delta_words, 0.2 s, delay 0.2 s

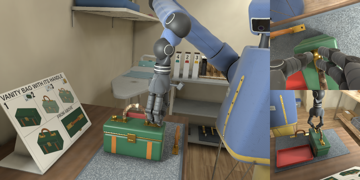R 105 332 789, 0 100 -1, -53 -1 -85, 7, tips 0 -15 176, 15 15 177, -15 13 176. Camera 496, 1 27 96, 100 -5 0

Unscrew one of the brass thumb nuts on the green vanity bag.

R left 3 ccw 43 close 7t500509496i500492498m500495499
